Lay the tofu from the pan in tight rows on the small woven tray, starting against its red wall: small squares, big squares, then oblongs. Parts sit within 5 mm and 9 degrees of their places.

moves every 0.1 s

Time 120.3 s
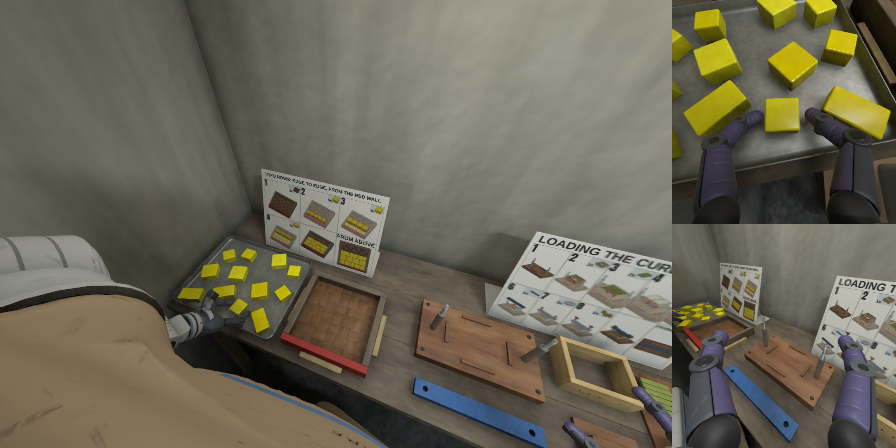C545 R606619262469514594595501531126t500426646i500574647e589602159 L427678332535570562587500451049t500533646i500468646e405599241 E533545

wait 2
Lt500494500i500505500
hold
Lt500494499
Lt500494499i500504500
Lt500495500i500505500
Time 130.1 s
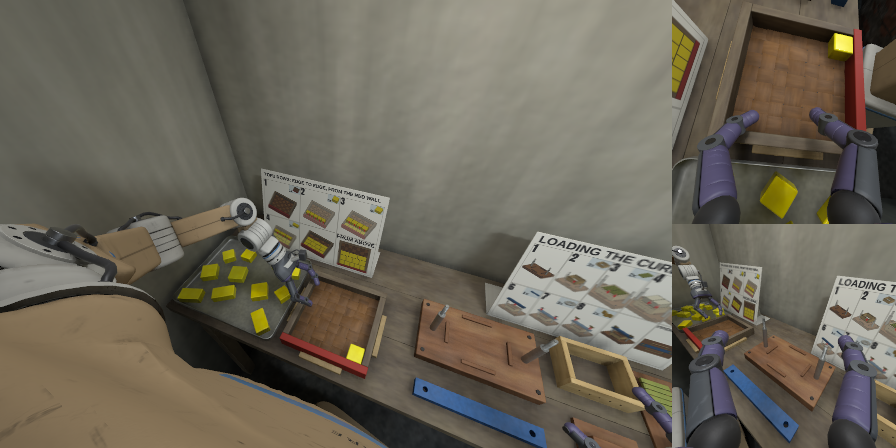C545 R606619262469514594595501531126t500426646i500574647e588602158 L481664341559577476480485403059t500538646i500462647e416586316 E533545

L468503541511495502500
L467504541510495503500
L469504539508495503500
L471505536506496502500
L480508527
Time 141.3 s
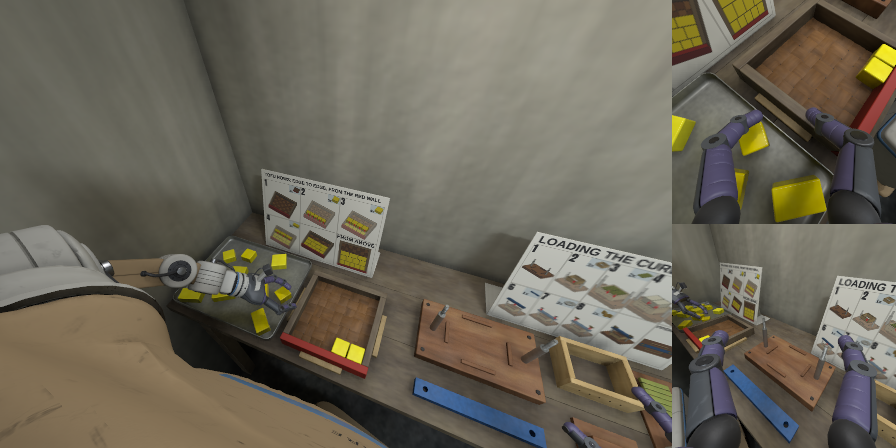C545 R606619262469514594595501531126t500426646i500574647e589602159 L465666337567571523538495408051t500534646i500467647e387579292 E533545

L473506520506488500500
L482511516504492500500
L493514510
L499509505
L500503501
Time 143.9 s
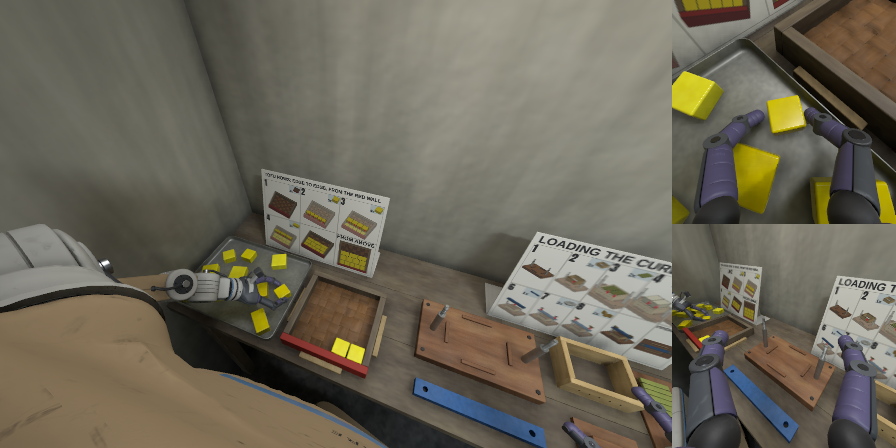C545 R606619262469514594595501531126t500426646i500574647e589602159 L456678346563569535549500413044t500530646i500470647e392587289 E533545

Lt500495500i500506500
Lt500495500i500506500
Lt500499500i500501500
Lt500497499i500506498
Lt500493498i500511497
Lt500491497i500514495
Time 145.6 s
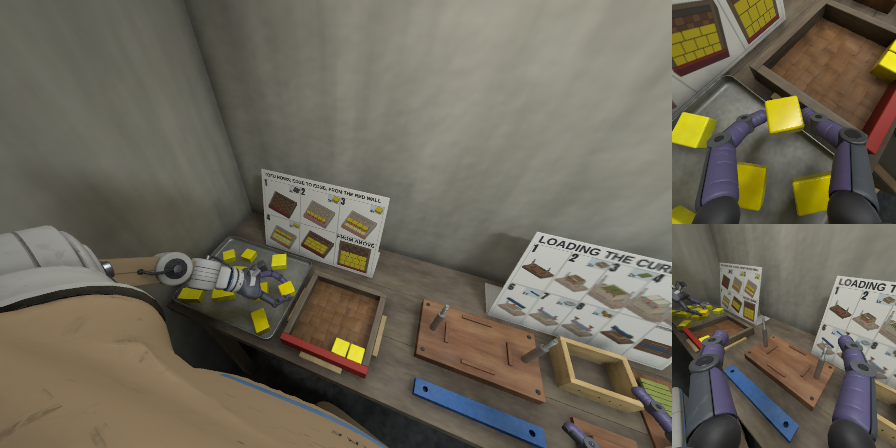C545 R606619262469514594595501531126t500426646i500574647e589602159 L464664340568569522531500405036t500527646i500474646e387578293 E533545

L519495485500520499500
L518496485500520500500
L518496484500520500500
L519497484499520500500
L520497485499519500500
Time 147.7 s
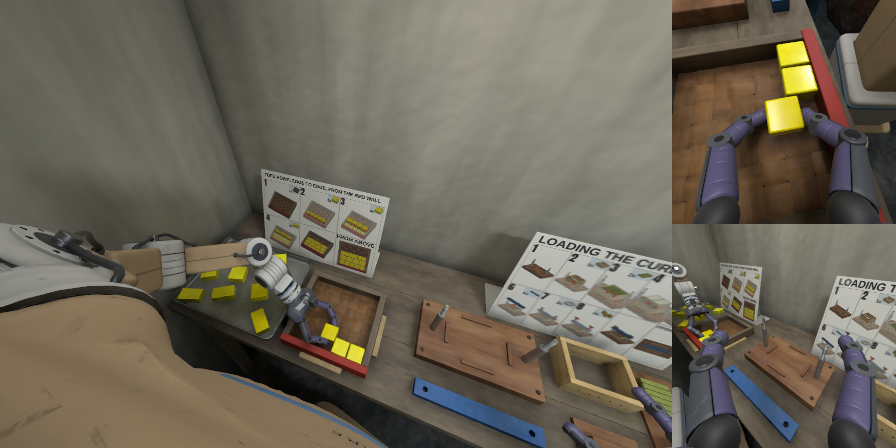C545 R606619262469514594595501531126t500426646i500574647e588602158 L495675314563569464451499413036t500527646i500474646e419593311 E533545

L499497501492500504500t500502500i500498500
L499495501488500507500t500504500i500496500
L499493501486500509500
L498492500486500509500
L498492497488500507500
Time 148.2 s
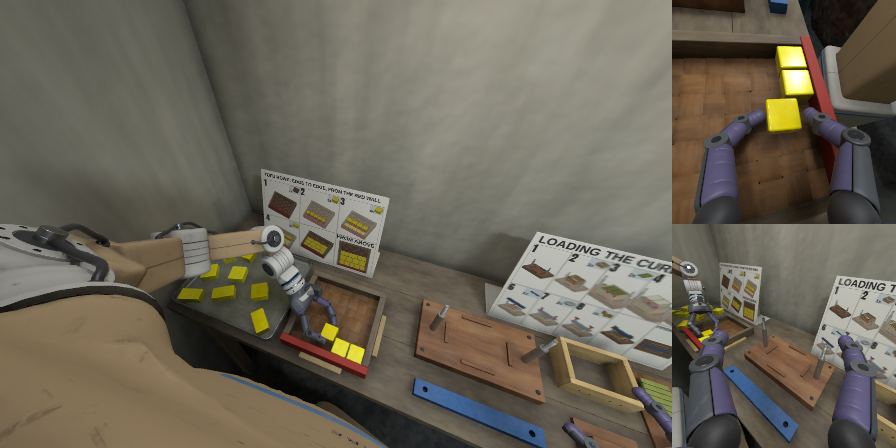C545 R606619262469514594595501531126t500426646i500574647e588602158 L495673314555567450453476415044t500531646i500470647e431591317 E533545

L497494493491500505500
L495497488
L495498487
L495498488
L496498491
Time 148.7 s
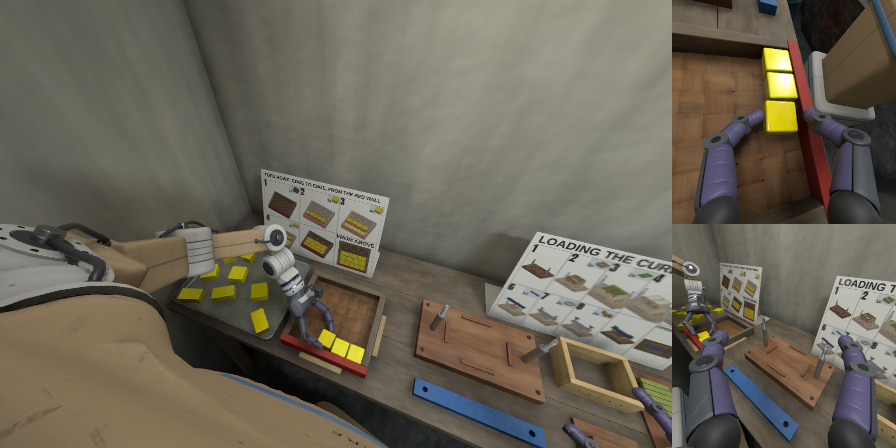C545 R606619261469514594595501531126t500426646i500574647e588602158 L493672310552565445454467417045t500531646i500470647e430591316 E533545

L497499494
L498499497
hold
L499499498
hold
hold
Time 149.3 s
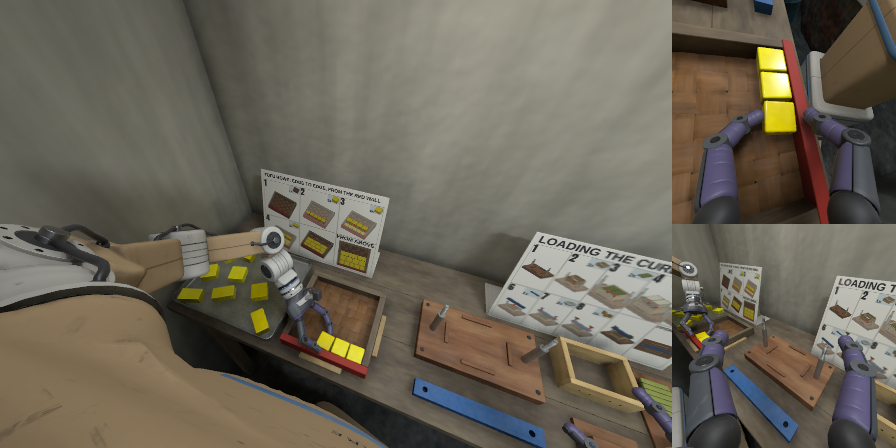C545 R606619262469514594595501531126t500426646i500574647e588602158 L492672308552565445454467417046t500531646i500469647e428592315 E533545

L498489505t500506500i500495500
L494481513t500507500i500492500
L481483523501497500500t500506500i500493500e487482512
L469489531501493500500i500497500e481480510
L465492531503488500500
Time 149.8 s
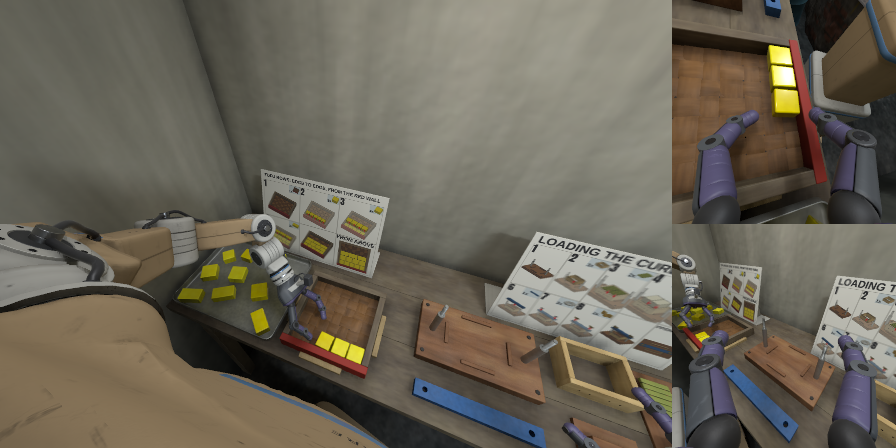C545 R606619262469514594595501531126t500426646i500574647e588602158 L485666317554566448458468415059t500538646i500462647e422586319 E533545

L467494529504484500500
L469494525504482500500
L472494524505481500500
L474495523505481501500
L474495523505481502500
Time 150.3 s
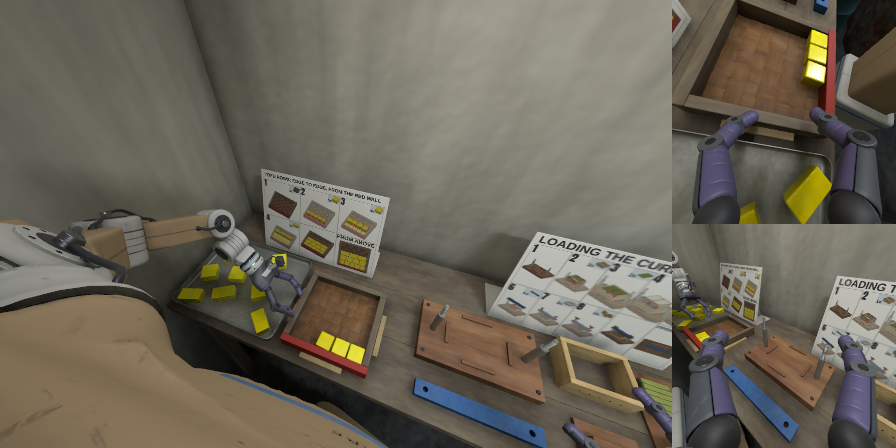C545 R606619262469514594595501531126t500426646i500574647e589602158 L470664332566570473488475404060t500538646i500462647e404581312 E533545

L474495522505481502500
L475496522505481501500
L475497522504481502500
L475498522504481502500
L475499522504481503500
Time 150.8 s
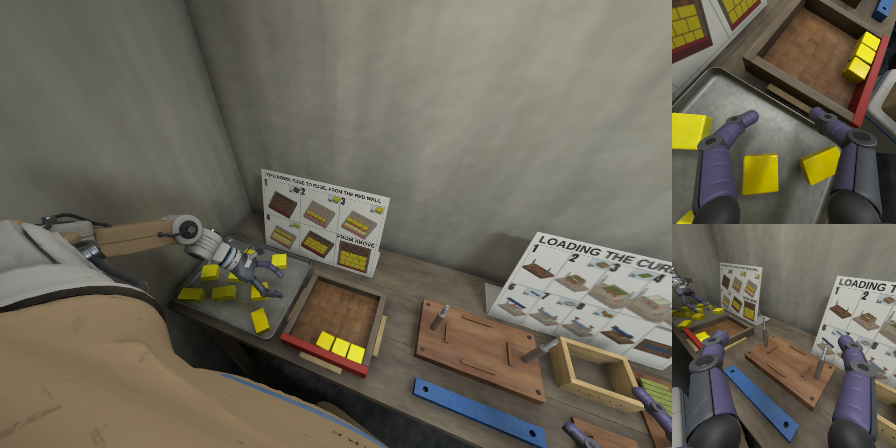C545 R606619262469514594595501531126t500426646i500574647e589602158 L457663345567574501522482404060t500538646i500462647e392575304 E533545

L475499522504481503500
L476501522504481504500
L476502522504480504500
L476502522504481504500
L476502522503481504500
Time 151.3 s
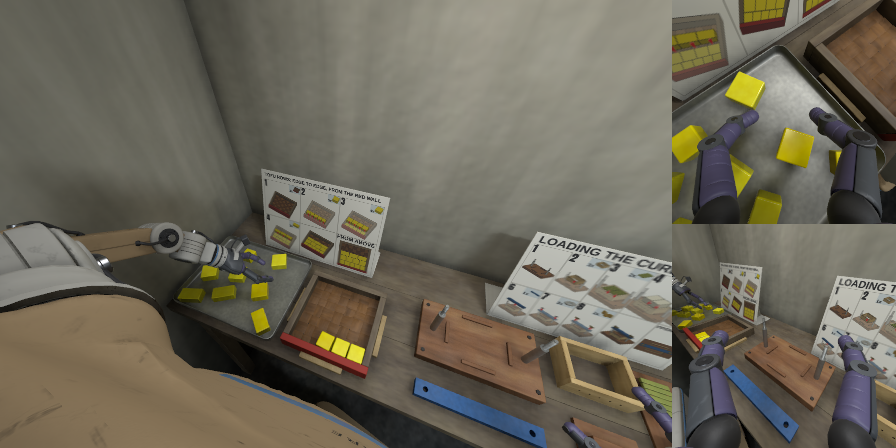C545 R606619262469514594595501531126t500426646i500574647e589602158 L444664358558577527553490416060t500538646i500462647e387574298 E533545

L477502523502481504500
L477503522502481505500
L475503524502481505500
L472503527502481505500
L471503529501485504500
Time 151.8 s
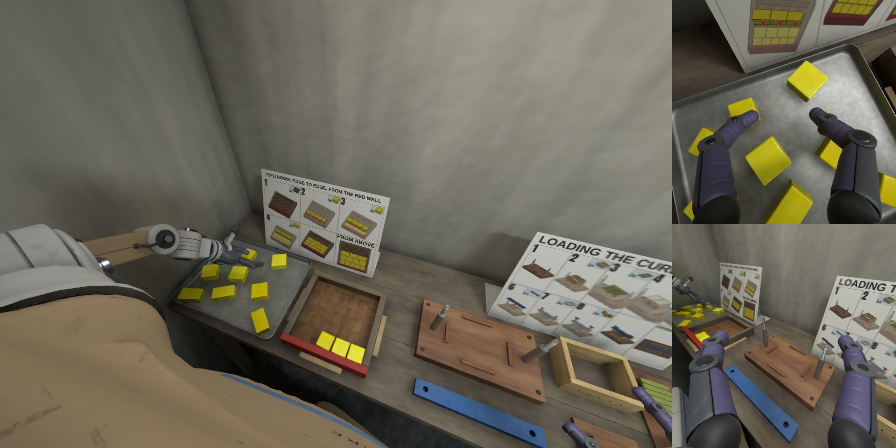C545 R606619262469514594595501531126t500426646i500574647e589602159 L430666372539580546579497439060t500538646i500462647e388577296 E533545

L472504528501490503500
L481509522501495502500
L490513514
L498509506
hold
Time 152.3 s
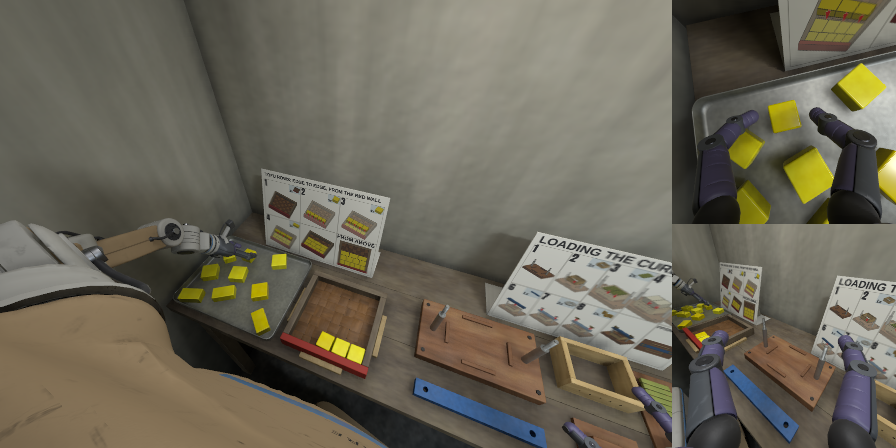C545 R606619262469514594595501531126t500426646i500574647e589602158 L421671382532580550584500446060t500538646i500462647e395582301 E533545

L500498498500499500500
hold
hold
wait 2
L501498499
L502498499
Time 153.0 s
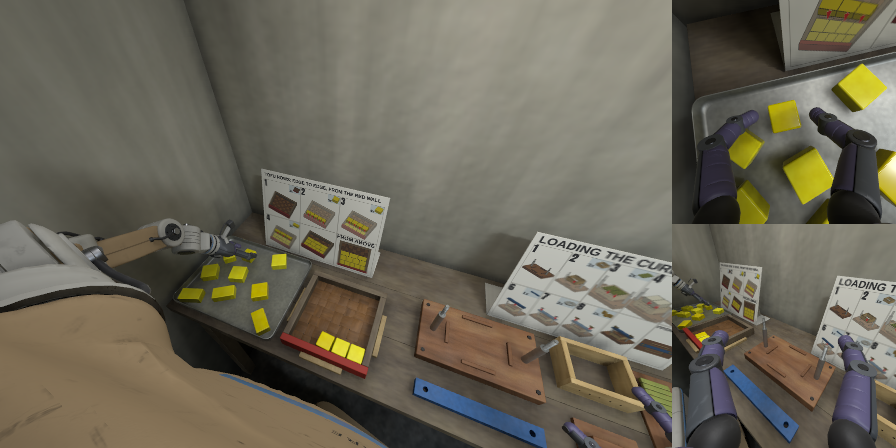C545 R606619262469514594595501531126t500426646i500574647e589602158 L421671382532580550585500447060t500538646i500462647e395582301 E533545

hold
hold
hold
L500507499t500495500i500505500
L500514499
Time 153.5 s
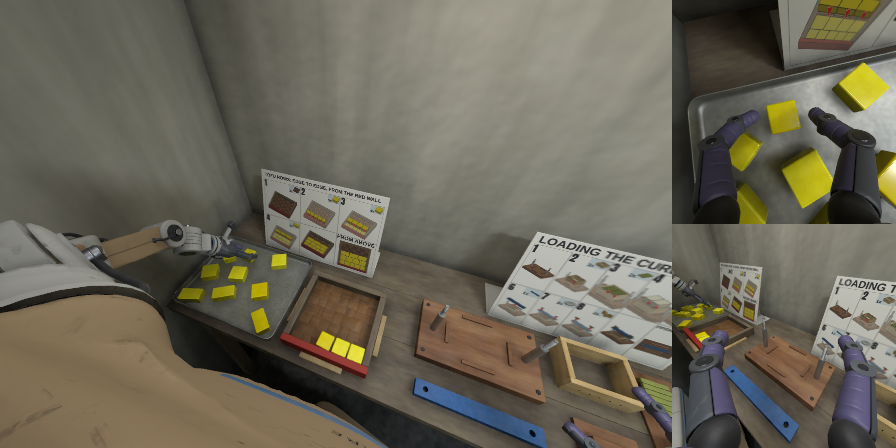C545 R606619262469514594595501531126t500426646i500574647e589602158 L421673382532580550585499447055t500536646i500464647e396583301 E533545

L500514499t500495500i500505500
L500509499t500495500i500505500
L500504499t500495500i500505500
Lt500495500i500505500
Lt500494500i500505500
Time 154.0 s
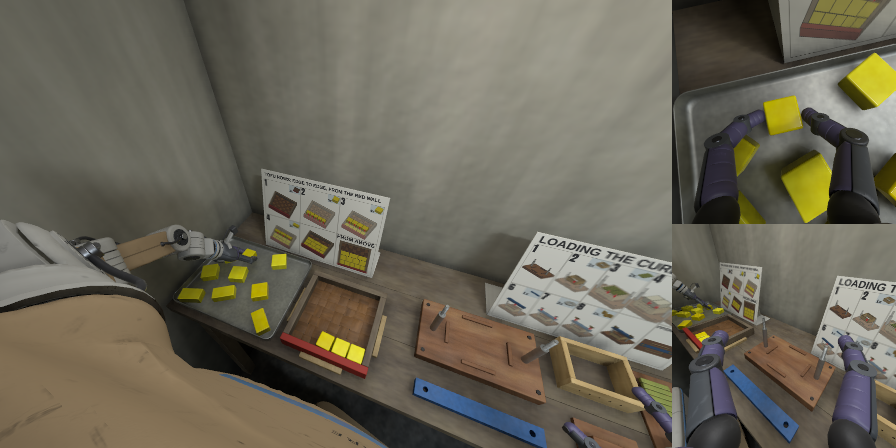C545 R606619262469514594595501531126t500426646i500574647e589602158 L421677382532580550585499447040t500528646i500471647e400586302 E533545

Lt500494500i500505500
Lt500499500i500502500
Lt500497498i500507498
L500496499t500493497i500512496
L500486499t500491497i500514496
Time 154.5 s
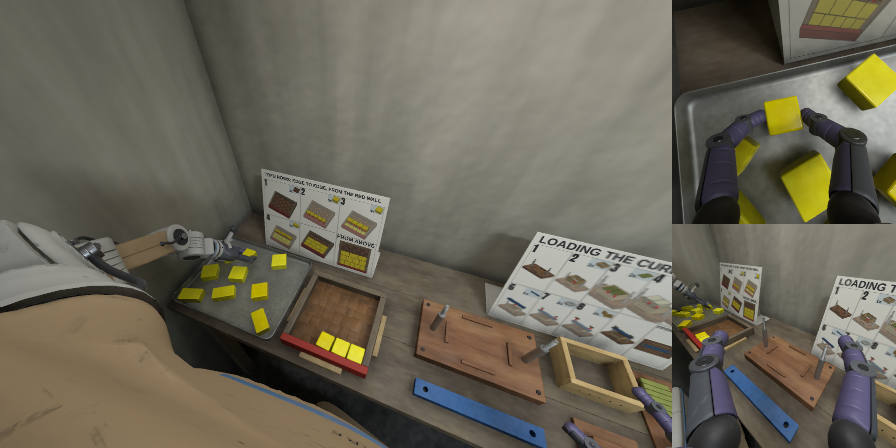C545 R606619262469514594595501531126t500426646i500574647e589602158 L421676382532580550585500447036t500526646i500473646e400586302 E533545

L501475497
L510469488500504500500t500491498
L520468478500508500500
L525477473500513500500
L527487472500518499500
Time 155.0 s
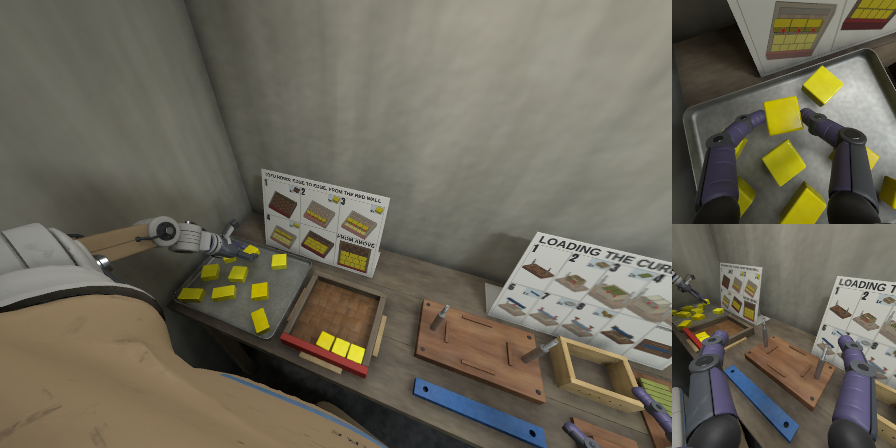C545 R606619262469514594595501531126t500426646i500574647e589602158 L428664375536581547579501439036t500526646i500473646e389577297 E533545

L525494475500520499500e495489503
L523495476500521499500
L521495478500520499500
L521495477500520500500
L521495478500520500500
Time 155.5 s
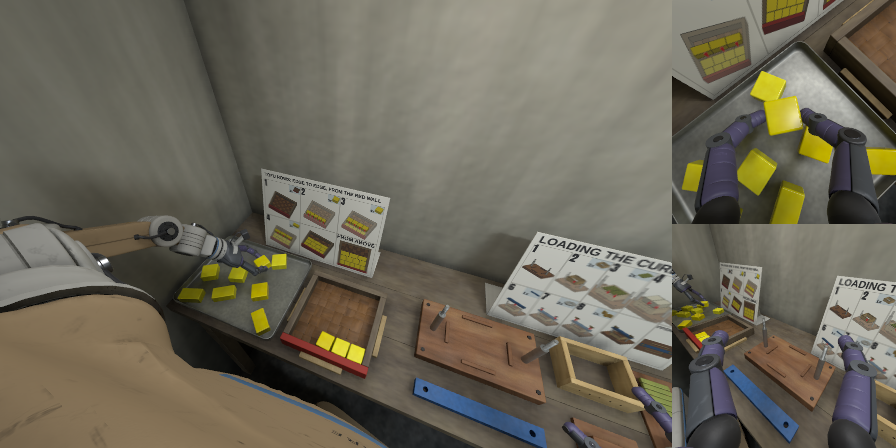C545 R606619262469514594595501531126t500426646i500574647e589602158 L442662361551581530549501413036t500526646i500473646e387572299 E533545

L521495478499520500500
L521495477499520499500
L521496478499520499500
L521497478500520500500
L521498478500520500500
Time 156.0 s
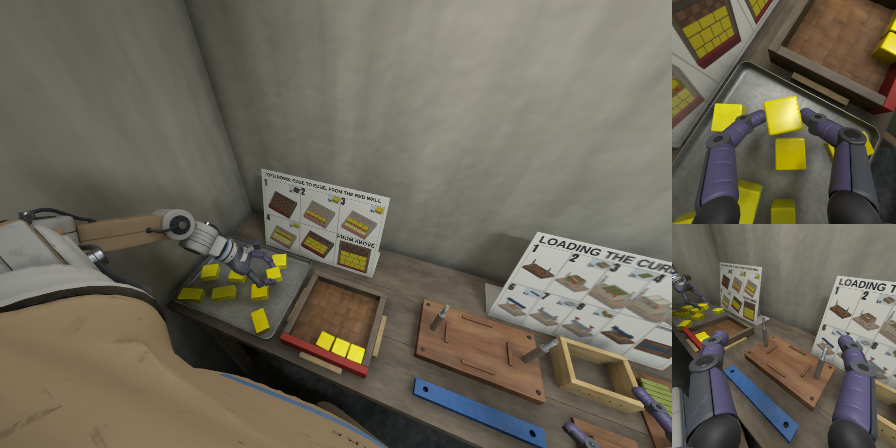C545 R606619262469514594595501531126t500426646i500574647e589602158 L453661350559580509515500401036t500526646i500473646e390572303 E533545

L522499478500520500500
L522500478499520500500
L522500478499520500500
L522500478500520500500
L522501478500520500500
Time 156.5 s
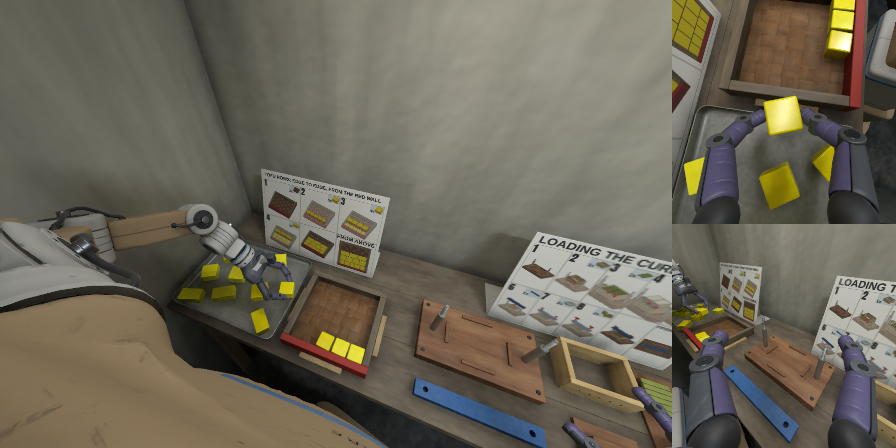C545 R606619262469514594595501531126t500426646i500574647e589602158 L465662338558580487479500402036t500526646i500473646e396576308 E533545

L522501477500520500500
L525501475499519500500
L528503472499518500500
L532508468500514500500
L532513467500509500500
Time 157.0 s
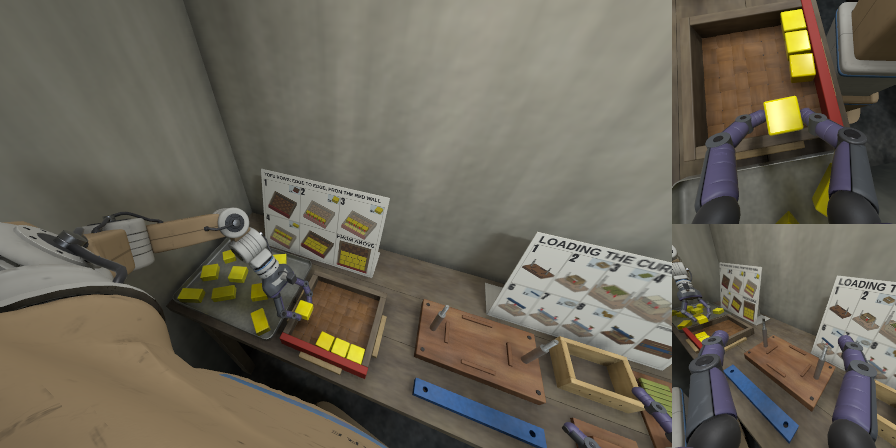C545 R606619262469514594595501531126t500426646i500574647e588602158 L479665324552580470451499413036t500526646i500473646e407583312 E533545

L524520475
L512525487500501500500
L507521492
L506512494
L503504496
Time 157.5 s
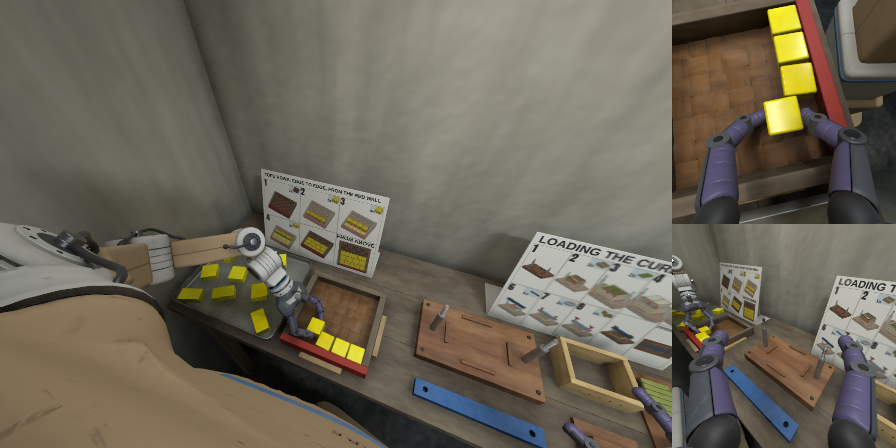C545 R606619262469514594595501531126t500426646i500574647e588602158 L486675318551580468449499414036t500526646i500473646e414590311 E533545

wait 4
L499499500
hold
L499499500
hold
hold
L499499499499500501500t500494499i500510498
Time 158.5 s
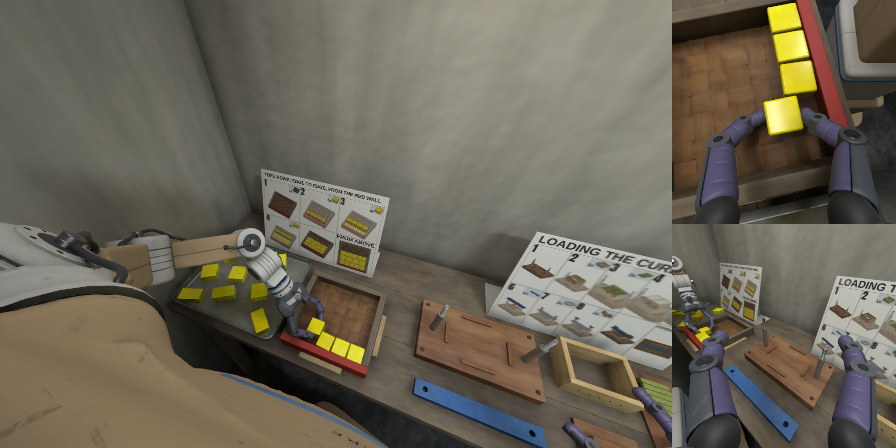C545 R606619262469514594595501531126t500426646i500574647e588602158 L486675318551580469449499414036t500526646i500473646e414590310 E533545

L499498500497500502500t500498499i500503499
L499497501492500505500t500501500i500499500
L499495501488500507500t500503500i500497500
L499493501485501508500t500503500i500497500e534491521
L498493500485501508500e537489523
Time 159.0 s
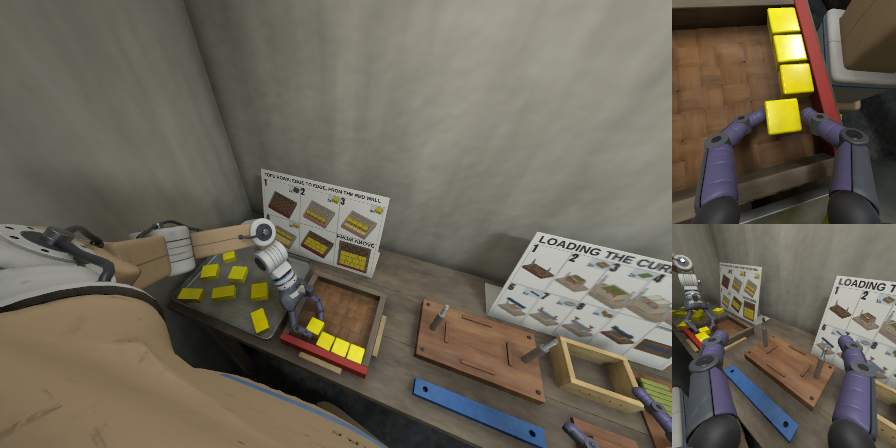C545 R606619262469514594595501531126t500426646i500574647e588602158 L485674318544578456449481416042t500529646i500470646e424589317 E533545

L497493498488500508500t500502500e530490517
L497495493492500506500e517495508
L496496489e502498502
L495498487e492500498
L495498489e489500497
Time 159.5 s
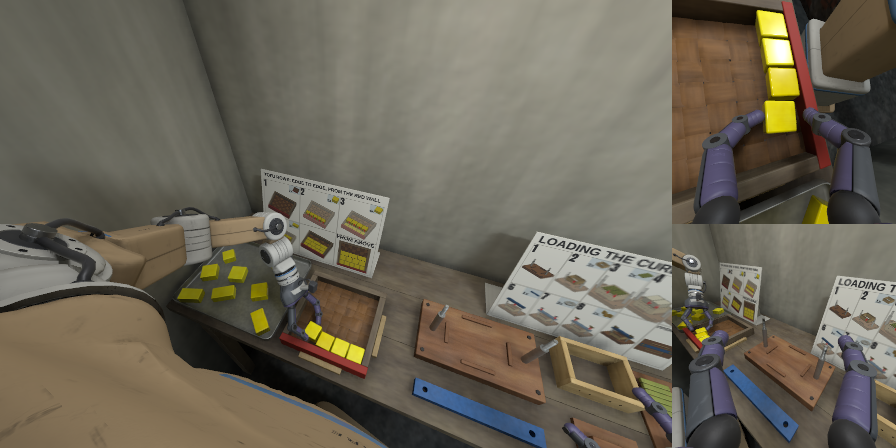C545 R606619261469514594595501531126t500426646i500574647e588602158 L483672315538575446451467419045t500530646i500469646e429586320 E533545

L496499490i500501500e491499498
L497499494e494498500
L498499496e498498501
Le500499501
L499499498
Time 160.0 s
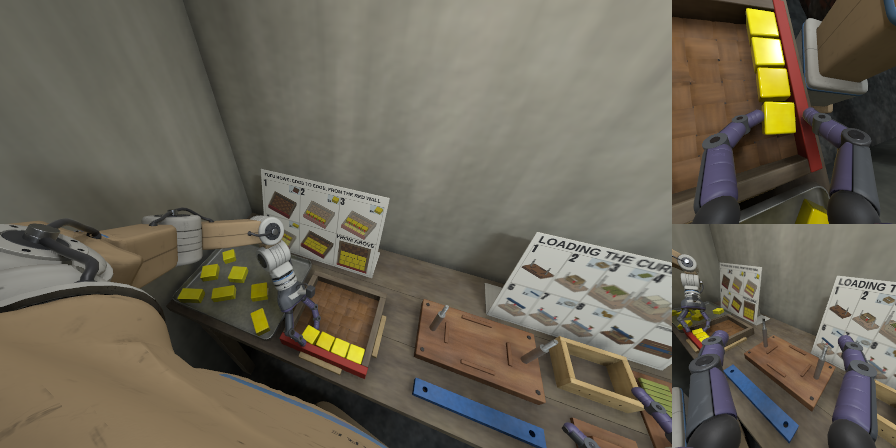C545 R606619262469514594595501531126t500426646i500574647e588602158 L482672312538575446451467419045t500530646i500469647e426586320 E533545

hold
hold
L499496501i500502500
L499493504
L495489506
